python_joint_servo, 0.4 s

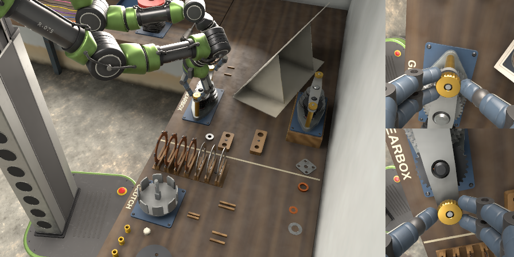R joints -30 33 54 30 -110 55, 519 91 946, 2 -1 -100, 94 -34 3, 21, tips 0 -21 145, 12 17 147, -12 17 147. L joints 6 5 94 11 -62 163, 561 252 944, -3 0 -100, 99 -16 -3, 19, tips 0 19 145, 12 -17 146, -12 -17 147. Torso joints 783. Base. Camera 609 -948 1863, -7 69 -72, 100 9 -1
right.servo_j([-0.527, 0.575, 0.934, 0.531, -1.928, 0.957])
right.gripper.move(0.021)
right.move_thumb(0.000, -0.021, 0.145)
right.move_index(0.012, 0.017, 0.147)
right.move_middle(-0.012, 0.017, 0.147)
left.servo_j([0.103, 0.094, 1.633, 0.194, -1.082, 2.844])
left.gripper.move(0.019)
left.move_thumb(0.000, 0.019, 0.145)
left.move_index(0.012, -0.017, 0.146)
left.move_middle(-0.012, -0.017, 0.147)
torso.move(0.783)
base.move(0.000, 0.000, 0.000)

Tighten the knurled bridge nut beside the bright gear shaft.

right.servo_j([-0.503, 0.428, 1.173, 0.671, -1.607, 1.566])
right.gripper.move(0.005)
right.move_thumb(0.000, -0.012, 0.142)
right.move_index(0.012, 0.010, 0.145)
right.move_middle(-0.012, 0.010, 0.144)
left.servo_j([0.177, 0.166, 1.545, 0.579, -1.366, 2.088])
left.gripper.move(0.004)
left.move_thumb(0.000, 0.006, 0.140)
left.move_index(0.012, -0.008, 0.143)
left.move_middle(-0.012, -0.007, 0.143)
